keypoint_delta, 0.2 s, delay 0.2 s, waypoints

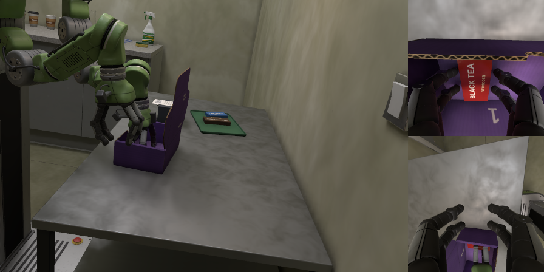R -165 342 858, 17 99 -3, -98 17 12, 43, tips 19 -29 147, 18 30 146, -18 30 147, -18 -30 147. L -125 472 1085, 19 98 -3, 14 0 99, 64, tips 19 39 147, 18 -41 146, -18 -39 147, -18 38 147. Base. Camera 496, 5 34 94, 99 -15 0

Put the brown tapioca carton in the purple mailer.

R500500499505500501496501502t500500500i500500500m500499499r500500499 L500471499498499498500500506t500501500i500501500r500501500 B499499500
